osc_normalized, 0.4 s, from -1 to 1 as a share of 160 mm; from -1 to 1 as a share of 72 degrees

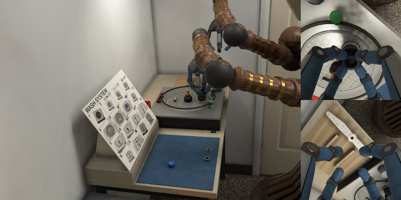R 462 -401 1107, 0 0 -100, 9 100 0, 55, tips 0 -37 179, 37 0 179, 0 38 179, -37 0 179. L 564 -38 996, 0 0 -100, -96 27 0, 30, tips 0 26 178, 25 1 178, 0 -24 177, -24 1 178. Camera 507 1494 1679, 19 -88 -43, -98 -17 -10

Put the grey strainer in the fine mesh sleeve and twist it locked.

[0.000, 0.000, 0.000, 0.000, 0.000, 0.000, 0.44, 0.000, 0.000, 0.000, 0.000, 0.000, 0.000, 0.000, 0.000, 0.000, 0.000, 0.000, 0.000, 0.002, 0.000, -0.060, 0.000, 0.000, 0.000, 0.84, 0.000, 0.000, 0.000, 0.000, 0.000, 0.000, 0.000, 0.000, 0.000, 0.000, 0.000, 0.000]
